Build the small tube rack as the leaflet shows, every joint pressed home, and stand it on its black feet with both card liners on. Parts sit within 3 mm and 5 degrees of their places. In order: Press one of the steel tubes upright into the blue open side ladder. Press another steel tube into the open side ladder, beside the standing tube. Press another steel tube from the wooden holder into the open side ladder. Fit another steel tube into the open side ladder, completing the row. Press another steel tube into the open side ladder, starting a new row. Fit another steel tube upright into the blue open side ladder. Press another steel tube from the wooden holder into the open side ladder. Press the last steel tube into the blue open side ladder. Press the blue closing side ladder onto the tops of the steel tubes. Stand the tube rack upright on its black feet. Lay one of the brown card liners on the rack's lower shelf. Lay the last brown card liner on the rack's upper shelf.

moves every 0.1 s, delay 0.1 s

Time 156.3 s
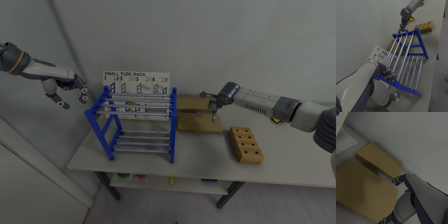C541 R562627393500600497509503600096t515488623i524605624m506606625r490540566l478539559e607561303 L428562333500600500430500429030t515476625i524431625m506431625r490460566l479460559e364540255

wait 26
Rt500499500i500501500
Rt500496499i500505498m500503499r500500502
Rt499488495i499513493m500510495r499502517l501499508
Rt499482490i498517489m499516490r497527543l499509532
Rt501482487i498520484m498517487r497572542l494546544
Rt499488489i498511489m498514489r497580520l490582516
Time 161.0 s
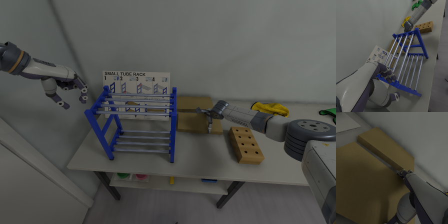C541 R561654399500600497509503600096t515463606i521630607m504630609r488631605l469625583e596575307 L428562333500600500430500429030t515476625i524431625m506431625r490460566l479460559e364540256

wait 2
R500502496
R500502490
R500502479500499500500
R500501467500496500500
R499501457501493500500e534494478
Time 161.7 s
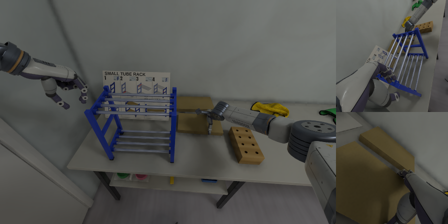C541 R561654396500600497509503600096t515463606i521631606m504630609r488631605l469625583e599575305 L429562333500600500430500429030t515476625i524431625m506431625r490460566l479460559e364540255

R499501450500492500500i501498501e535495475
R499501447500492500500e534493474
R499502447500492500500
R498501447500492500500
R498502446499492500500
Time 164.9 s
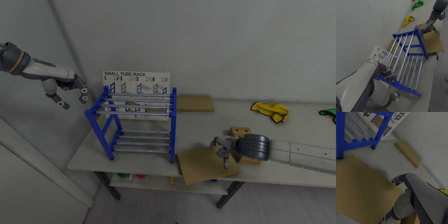C541 R559639335500600498477502597096t515489623i524602625m506604625r490540569l479539560e633565271 L428562333500600500430500429030t515476625i524431625m506431625r490460566l479460559e364540255

R495498482506488510500i500487500m500488500
R494499480507486512500i500487500m500488500
R493499478508484512500t500503498i500488500m500488500
R493498478509484511500t500510500i500495500m500488500
R493498477510484510500t500512500i500496500m500495500
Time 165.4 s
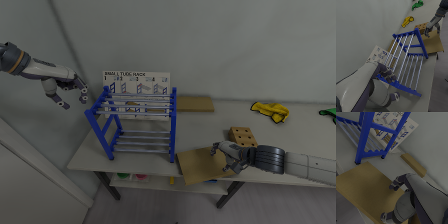C541 R556638327484599506459488590061t515504624i524578625m506584625r490540566l478539559e638564259 L428562333500600500430500429030t515476625i524431625m506431625r490460566l479460559e364540255

R493498478510485510500t500512500i500498500m500495500
R492499478511485509500t501506499i500495499m500496499r500500499
R493499480511486509500t500502500i500499500m500497500r500500499
R494500485508489507500t501514498i499493499m500493499
R497500490505493504500t503532492i498485497m500485496r500500497l501501498
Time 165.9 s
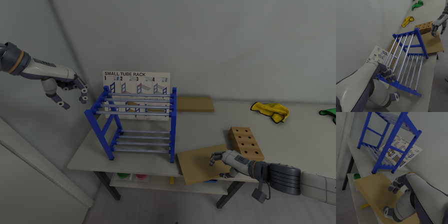C541 R552637318468593516442467575041t515518624i524573625m506575625r490540566l478539559e641563248 L428562333500600500430500429030t515476625i524431625m506431625r490460566l479460559e364540255

R497499494504496503500t500499501i500503501m500502501r500500501l501500500
R497500494503496503500m500507502r500500501
R498501493503496503500
R498500494503496502500
R498500494503497502500
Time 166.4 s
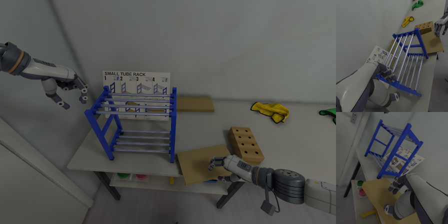C541 R550637313459589520437456564037t515522625i523574626m506574625r490540566l479539559e641566243 L428562333500600500430500429030t515476625i524431625m506431625r490460566l479460559e364540255

R497499494504496503500
R497500490506495505500e498514483
R497500488507494506500e498515480
R497501487508494507500e497515481
R495501485510493509500e495519479
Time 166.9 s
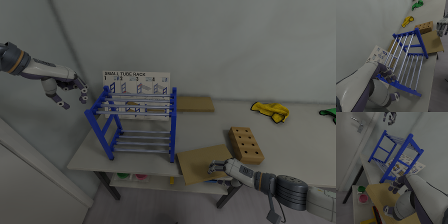C541 R548636309452584523435448555039t515520625i523574626m506574625r490540566l479539559e641571236 L429562333500600500430500429030t515476625i524431625m506431625r490460566l479460559e364540255

R494502483512493512500e493524476
R495505483514495513500e488533470
R497507487515499514500e484537469
R498512492514503515500e477544467
R499516497512507515500e472546469
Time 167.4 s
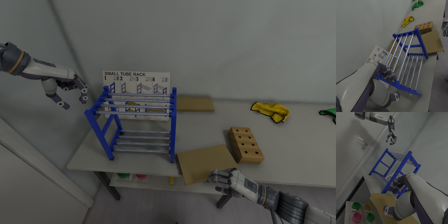C541 R545637302435567534443426537039t515520625i523574626m506574625r490540566l479539559e636584224 L428562333500600500430500429030t515476625i524431625m506431625r490460566l479460559e364540255

R499518500512510514500
R500518501512511513500
R500517501511513513500
R500516501511514512500
R499516500510515511500
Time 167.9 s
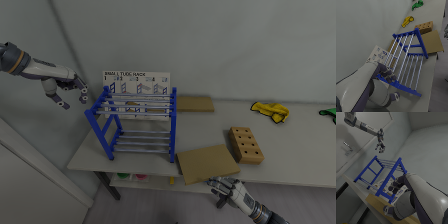C541 R545644302429541557468409526039t515520625i523574626m506574625r490540566l479539559e620605210 L428562333500600500430500429030t515476625i524431625m506431625r490460566l479460559e364540255

R498516501511515510500
R498516501511515509500
R498515502511515508500
R499514501509514506500
R498511501507511505500
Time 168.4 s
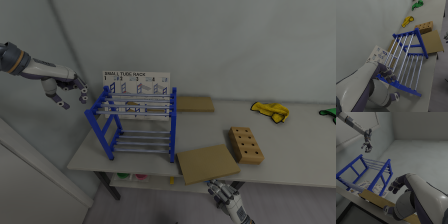C541 R545651304441517579490402514039t515520625i523574626m506574625r490540566l479539559e599621202 L428562333500600500430500429030t515476625i524431625m506431625r490460566l479460559e364540255

R499506501505507503500
hold
hold
hold
R498500506
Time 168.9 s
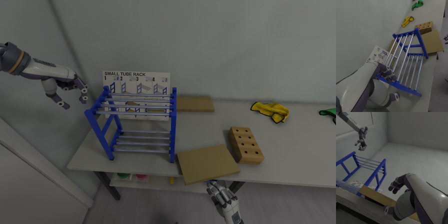C541 R545653304450508586496400507039t515520625i523574626m506574625r490540566l479539559e590625202 L428562333500600500430500429030t515476625i524431625m506431625r490460566l479460559e364540255

R496500513
R495500516
R496501515
R497501513
R497500512
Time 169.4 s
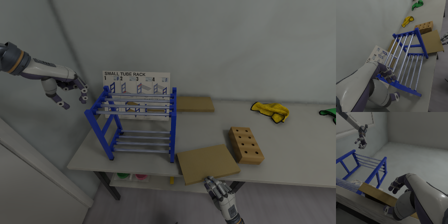C541 R543653309450509586496400507039t515520625i523574626m506574625r490540566l479539559e589627205 L428562333500600500430500429030t515476625i524431625m506431625r490460566l479460559e364540255

R498499508
hold
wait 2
Rt500508500i500493500m500495500
hold
Rt500507500i500493500m500495500
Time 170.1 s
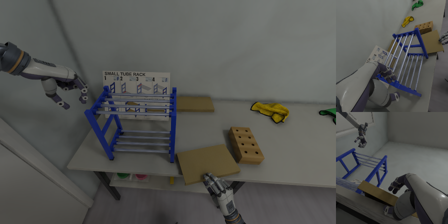C541 R543653313450509586496400507036t515521625i523573626m506573625r490540566l479539559e589629208 L428562333500600500430500429030t515476625i524431625m506431625r490460566l479460559e364540255

Rt500506500i500493500m500495500
Rt500501500i500493500m500495500
Ri500498499m500495500
Rt500505499i500495499m500499500
Rt501512497i499494498m500499499r500500499l500500499
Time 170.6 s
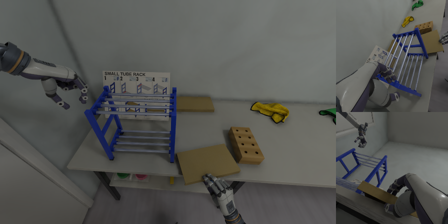C541 R543653313450509586496400507025t515525625i524565626m506565626r490540566l479539559e589628208 L428562333500600500430500429030t515476625i524431625m506431625r490460566l479460559e364540255

Rt501515496i499493498m500497498r500500497l500500497
Ri499493498
Rt501512497i499492498r500500497l501500497
Rr500500497
Rm500496499l501501498
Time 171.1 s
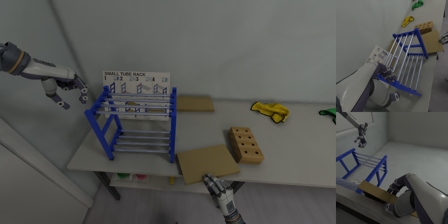C541 R543653313450509586496400507022t515528625i524565626m506566625r490540563l479539556e589629208 L428562333500600500430500429030t515476625i524431625m506431625r490460566l479460559e364540255

Rr500500497l500501498
hold
Rr500501497l500500498
Re512497506
Re523494512
Rr500501499l500501499e529491517
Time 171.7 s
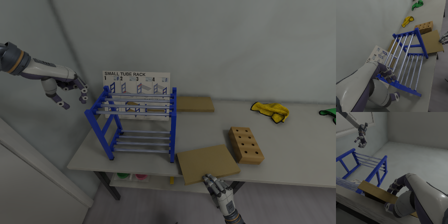C541 R542653313450509586496400507022t515528625i524565626m506566625r490541558l479540552e590628209 L429562333500600500430500429030t515476625i524431625m506431625r490460566l479460559e364540255

Re527491519
Re526490521
Rr499501499l500501499e524491522
Re523491523
Re521491524
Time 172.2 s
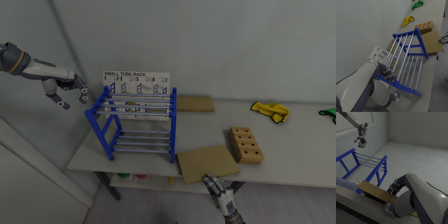C541 R543653313450509586496400507022t515528625i524565626m506566625r490542556l478541551e603624218 L429562333500600500430500429030t515476625i524431625m506431625r490460566l479460559e364540255

Re519490525
Re517490526
Re515490526
Re513490527
Re511490527
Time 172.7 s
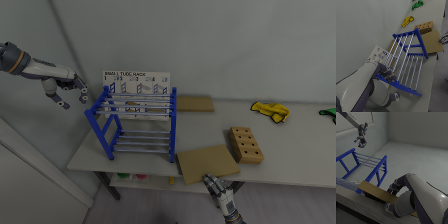C541 R543653313450509586496400507022t515528625i524565626m506566625r490542556l478542551e612619230 L428562333500600500430500429030t515476625i524431625m506431625r490460566l479460559e364540255

Re509491526
R500498500e509491524
R500487500e511489511
R499474498
R496467486500503500500
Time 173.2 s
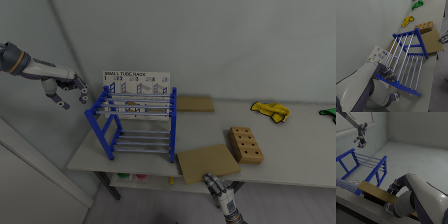C541 R543650313450509586496400508022t515528625i524565626m506566625r490542556l478542551e617614241 L428562333500600500430500429030t515476625i524431625m506431625r490460566l479460559e364540255

R493468472500507500500
R488474456500512500500
R484480448500514500500
R474485448501514500500
R464487456501512500500e477521474
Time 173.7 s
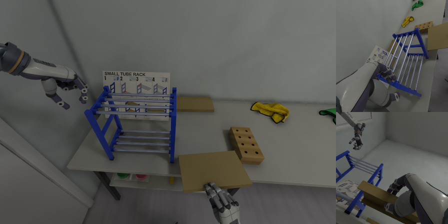C541 R538638295464510593497400509022t515528625i524565626m506566625r490542556l478542551e621610230 L428562333500600500430500429030t515476625i524431625m506431625r490460566l479460559e364540255

R452492474501508500500
R444497491
R439499502
R438500504e452531502
R438500504e450528504
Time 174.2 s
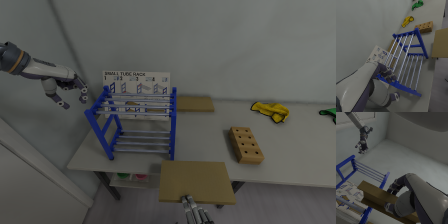C541 R514634287474509596498400508022t515528625i524565626m506566625r490542556l478542551e605623222 L428562333500600500430500429030t515476625i524431625m506431625r490460566l479460559e364540255

R438500504e448525505
R438500504e446522504
R439500504e446518505
R440500505e446515511
R443501506e448511514
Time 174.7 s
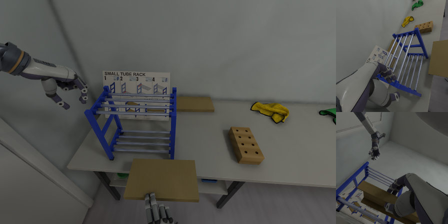C541 R483635289473508596498400508022t515528625i524565626m506566625r490542556l478542551e579636223 L428562333500600500430500429030t515476625i524431625m506431625r490460566l479460559e364540255

R448501509e451507514
R453502511e454504511
R461503513e461501511
R469503512e468500510
R482502509e481499507
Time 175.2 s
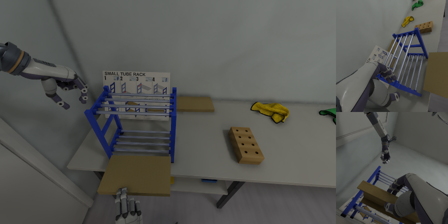C541 R460636293473508596498400508022t515528625i524565626m506566625r490542556l478542551e555639229 L429562333500600500430500429030t515476625i524431625m506431625r490460566l479460559e364540255

Re493500503
hold
hold
Rm500495498r500501500
R500500506501500501500e500500507
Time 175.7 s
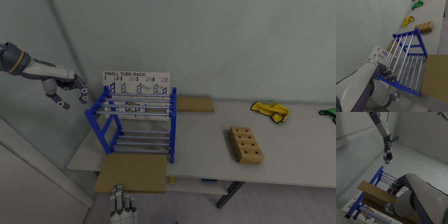C541 R456636295473509596498400508022t515528625i524565626m506566625r490542556l478542551e550639231 L428562333500600500430500429030t515476625i524431625m506431625r490460566l479460559e364540255

R502499516502501501500e499500521
R503499529503501501500e499500531
R504499539503501501500e499498538
R503500545e500495546
R502499548e500492549
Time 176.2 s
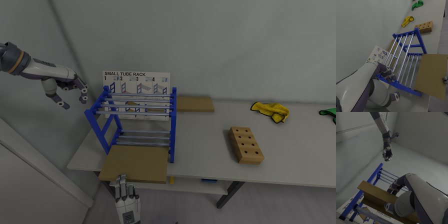C541 R458636307474505596499400505022t515528625i524565626m507565625r490543556l478542551e550639241 L428562333500600500430500429030t515476625i524431625m506431625r490460566l479460559e364540255

R502500549e499489550
R503500550e498486549
R503500548499500500500e497486540
R502500545498500500500e496488530
R502500535496500500500e498491522
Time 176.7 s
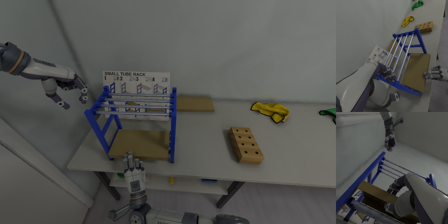C541 R459636331474505596500400505022t515528625i524565626m507565625r490543556l478542551e549633265 L428562333500600500430500429030t515476625i524431625m506431625r490460566l479460559e364540255

R501501525494500500500e501493517
R501502513493500500500e503496509
R500503506493500500500
R500505501495500500500
R500510499497500500500
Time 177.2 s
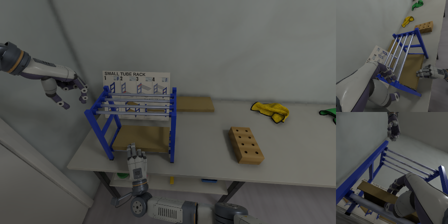C541 R459637340474514595500401515022t515528625i524565626m507565625r490543556l478542551e549630272 L428562333500600500430500429030t515476625i524431625m506431625r490460566l479460559e364540255

R500513499
R500514499
R501516500t501507499m499493497
R500512501
R500509501t502511498
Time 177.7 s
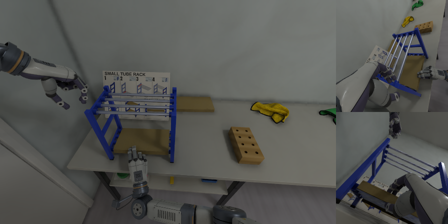C541 R459643340474516595500401516022t515527625i524564626m506565625r490543556l478542551e547631270 L428562333500600500430500429030t515476625i524431625m506431625r490460566l479460559e364540255

R500504500499500500500m500497499
R500502500
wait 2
Rt502510498i499495499
Rt501503500i500498500m500499500
Rt500499500i500501500m500501500
Rt500497500i500503500m500503500
Rt500495500i500505500m500505500
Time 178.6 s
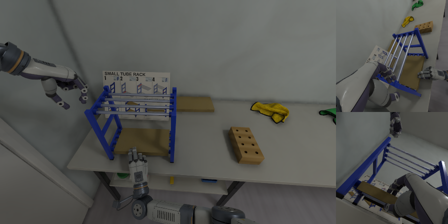C541 R459644340474516595500401517025t515525626i524565626m506566625r490543556l478542551e546631270 L428562333500600500430500429030t515476625i524431625m506431625r490460566l479460559e364540255

Rt500492499i500510499m500510500r500499502l500498504
Rt500495499i500507499m500506500r500498506l500499503
Rt500499499m500502501r500499504l501498506
Rl501499504
Ri500499500m500499500r500500502l500500503
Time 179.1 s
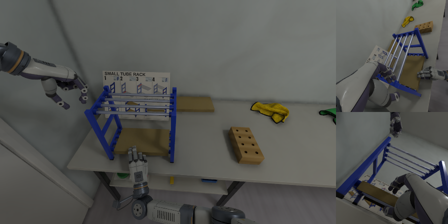C541 R459645340474517595500401517040t515519625i524574625m506574625r490541561l478539556e546631270 L428562333500600500430500429030t515476625i524431625m506431625r490460566l479460559e364540255

R500500498t500501500l500500502
R499500487r500500502
R499500474r500500502
R499500464r500500502l501500501e507507486
R502499462500499500500r500500502
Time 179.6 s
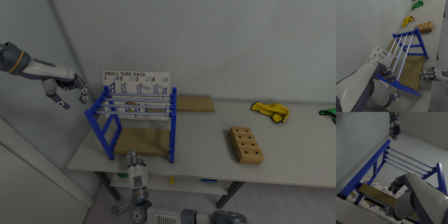C541 R459645335474517595500402517038t515520625i524573625m506573625r490541563l478539559e547632267 L428562333500600500430500429030t515476625i524431625m506431625r490460566l479460559e364540255

R514497469500493501500
R530494478499487503500r500499501
R544492488498482504500r500499501e571492511
R549491493497480503500e576483516
R551490497496479501500e578473518
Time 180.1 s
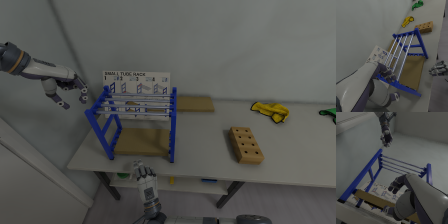C541 R470642321457518589500402519038t515520625i524573625m506573625r490540566l479539559e566633265 L428562333500600500430500429030t515476625i524431625m506431625r490460566l479460559e364540255

R553489497496479498500e578465515
R554488498495480496500e575457513
R555489497494481494500e571450509
R556488497493482491500
R556487497492484489500
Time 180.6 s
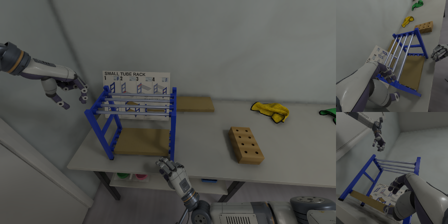C541 R493637319433527569488404526038t515520625i524573625m506573625r490540566l479539559e603615272 L428562333500600500430500429030t515476625i524431625m506431625r490460566l479460559e364540255

R558486497490487487500
R558486496488490486500
R560485496487493486500
R560486498486495485500
R559489505486500485500
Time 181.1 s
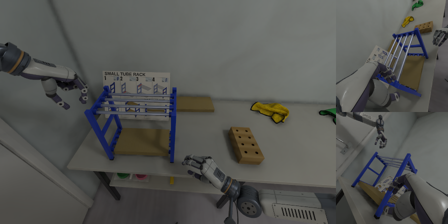C541 R521632316429552548462415537038t515520625i524573625m506573625r490540566l479539559e631585264 L428562333500600500430500429030t515476625i524431625m506431625r490460566l479460559e364540255

R558493513485504485500
R556496519486507486500
R556497523486509487500
R553499525487511488500
R550500525487513490500
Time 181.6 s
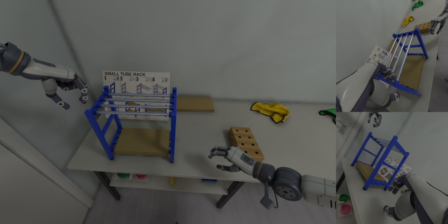C541 R552629323450579535447440560038t515520625i524573625m506573625r490540566l479539559e641564248 L428562333500600500430500429030t515476625i524431625m506431625r490460566l479460559e364540255

R538500519491511493500
R525500512494508496500
R516500509496506497500
R515500508496505497500
R515500508496505498500
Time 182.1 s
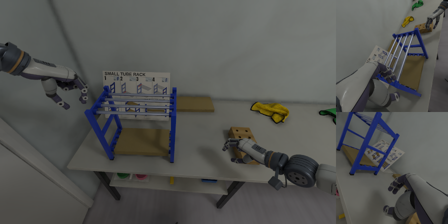C541 R568630331463588530452454575038t515520625i524573625m506573625r490540566l479539559e642559243 L428562333500600500430500429030t515476625i524431625m506431625r490460566l479460559e364540255

R515500508497505498500
R516500508496505498500
R519501509496507497500e500500497
R521500510495508497500e500500497
R522501511495509497500e500500498
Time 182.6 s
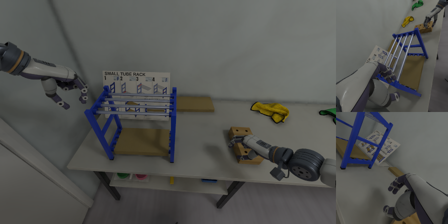C541 R576630335469591528458461582038t515520625i524573625m506573625r490540566l479539559e642558242 L428562333500600500430500429030t515476625i524431625m506431625r490460566l479460559e364540255

R525499514494510497500e499499500
R532501517493513497500e499500502
R538501520492517497500e499501503
R542501521491519496500e499505503 Le499500500
R542501522491520496500e498507505
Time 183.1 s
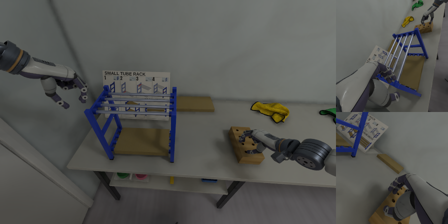C541 R591630343479595522476473593038t515520625i524573625m506573625r490540566l479539559e642558242 L429562333500600500430500429030t515476625i524431625m506431625r490460566l479460559e364540256

R541501520492520497500e498508507
R541500521493520497500
R539501520494520497500
R538501520494520496500
R537501520495521496500
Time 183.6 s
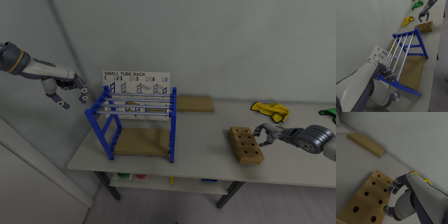C541 R611631352490598514508486599038t515520625i524573625m506573625r490540566l479539559e641562246 L428562333500600500430500429030t515476625i524431625m506431625r490460566l479460559e364540255

R536500520495521496500
R536501518495521496500
R534501518496519495500
R529502515497517496500
R521501511498513497500
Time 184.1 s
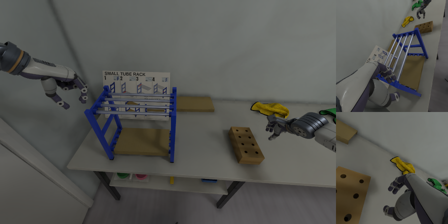C541 R629632361501600508540493591038t515520625i524573625m506573625r490540566l479539559e639568255 L428562333500600500430500429030t515476625i524431625m506431625r490460566l479460559e364540255

R512500506
hold
R500500500500500499500
hold
hold
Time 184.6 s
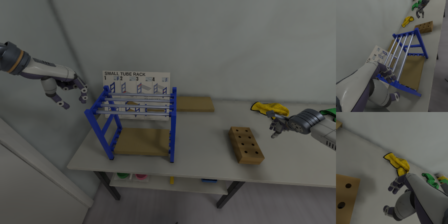C541 R634632363503600506548493587038t515520625i524573625m506573625r490540566l479539559e637571258 L428562333500600500430500429030t515476625i524431625m506431625r490460566l479460559e364540255

hold
B501500505
B504499517
B507499533
B510499548
B513499560
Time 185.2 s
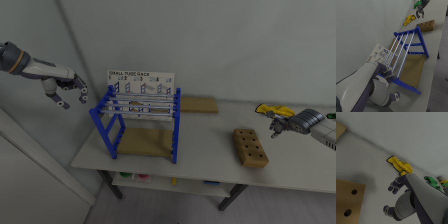C541 R633632364504600506548493587038t515520625i524573625m506573625r490540566l479539559e636571261 L428562333500600500430500429030t515476625i524431625m506431625r490460566l479460559e363540254

B515498570
B515497574
B514496575
B514495573
B513495568
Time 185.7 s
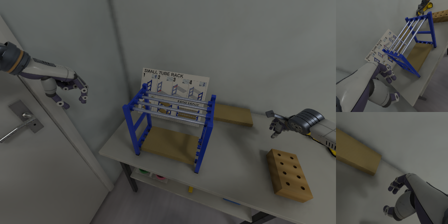C541 R633632363504600506548493587038t515520625i524573625m506573625r490540566l479539559e637571258 L428562333500600500430500429030t515476625i524431625m506431625r490460566l479460559e364540255

B510496557
B507497545
B505498529
B502499513
hold
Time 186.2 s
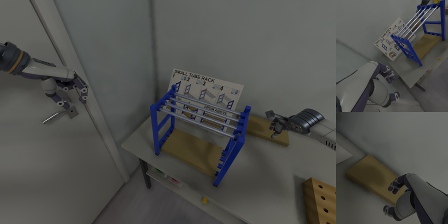C541 R634632363504600506548493587038t515520625i524573625m506573625r490540566l479539559e637571258 L429562333500600500430500429030t515476625i524431625m506431625r490460566l479460559e364540255

hold
hold
hold
hold
hold
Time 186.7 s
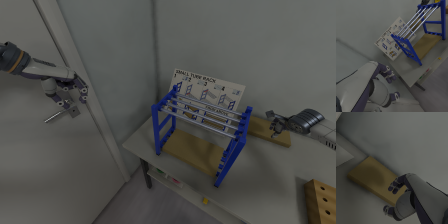C541 R633632363504600506548493587038t515520625i524573625m506573625r490540566l479539559e637571258 L428562333500600500430500429030t515476625i524431625m506431625r490460566l479460559e364540255

hold
Rt503502500i500503501m500501500
Rt525512499i501516500m500511502r500500502l500500501
Rt547534487i502546491m500535503r499507531l500498511
Rt548553471i502555481m499563489r494546554l493517538
